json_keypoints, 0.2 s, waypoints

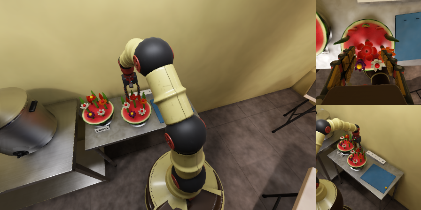R 650 -90 263, 1 0 -100, -33 -94 0, 65. Camera 39 146 982, 47 -36 -80, -60 -80 0
{"arm": {"points": [649.1, -90.0, 383.3, 664.2, -50.4, 263.3, 635.9, -130.5, 263.3]}}

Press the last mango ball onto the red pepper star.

{"arm": {"points": [631.5, -114.5, 393.3, 641.1, -89.0, 273.4, 623.0, -139.8, 273.2]}}
